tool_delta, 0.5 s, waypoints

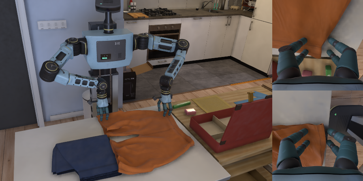R -175 884 1289, 3 100 -8, -36 9 93, 48, tips 19 -32 131, 19 32 131, -19 33 131, -19 -31 131. L 225 880 1362, 3 100 -8, -36 8 93, 53, tips 19 35 131, 19 -34 131, -19 -34 131, -19 35 131. Base. Camera 1677, 2 47 88, 100 -4 0

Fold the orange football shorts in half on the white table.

R500495501502500500476t500506500i500491499m500490499r500508499 L500496503506500499447t500477496i500531493m500531493r500470493 B500500500
